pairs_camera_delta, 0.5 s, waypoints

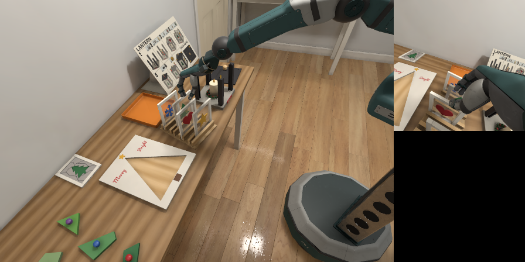R -42 -145 875, -15 85 50, -79 -41 46, 22, tips 15 28 124, 21 65 125, 4 65 125. Base. Camera 1567, -9 -67 -74

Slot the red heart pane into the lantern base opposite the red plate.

position x=+4 y=+35 z=+37 rotation rx=-0.4 ry=+0.2 rz=+0.7 grip=+1 thumb thumb_x=+0 thumb_y=-1 thumb_z=+0 index index_x=+0 index_y=+0 index_z=+0 middle middle_x=+0 middle_y=-1 middle_z=+0 | base forward=+0 left=+0 turn_left=+0.0
